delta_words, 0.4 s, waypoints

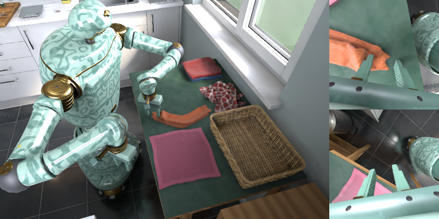R -160 706 398, 1 100 -1, -89 1 46, 36. L -73 823 754, 8 100 -2, -95 8 30, 46. Base. Camera 840, -1 72 69, 100 2 0

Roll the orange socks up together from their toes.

R right 0 L right 3 down 6 near 1 tipaway 0 close 12
